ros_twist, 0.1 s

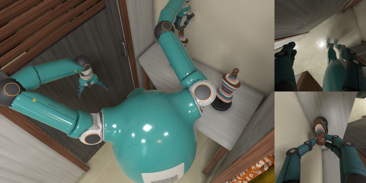R 552 -347 324, 0 0 -100, -33 94 0, 21, tips 0 -19 146, 12 19 147, -12 19 147. L 266 245 277, 6 8 -100, 6 -100 -8, 126, tips 0 75 145, 12 -74 147, -12 -74 147. Base. Camera -373 57 1113, 56 -4 -82, -22 -97 -10

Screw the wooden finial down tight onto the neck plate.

right_twist: {linear: {x: 0.000, y: 0.000, z: 0.000}, angular: {x: -0.01, y: 0.03, z: -1.35}}
right_gripper: {position: 0.004}
right_thumb: {thumb_x: 0.000, thumb_y: 0.034, thumb_z: -0.022}
right_index: {index_x: 0.000, index_y: -0.034, index_z: -0.009}
right_middle: {middle_x: 0.000, middle_y: -0.032, middle_z: -0.010}
left_twist: {linear: {x: 0.000, y: 0.000, z: 0.000}, angular: {x: 0.00, y: 0.00, z: 0.00}}
left_gripper: {position: 0.126}
left_thumb: {thumb_x: 0.000, thumb_y: 0.000, thumb_z: 0.000}
left_index: {index_x: 0.000, index_y: 0.000, index_z: 0.000}
left_middle: {middle_x: 0.000, middle_y: 0.000, middle_z: 0.000}
cmd_vel: {linear: {x: 0.000, y: 0.000}, angular: {z: 0.00}}
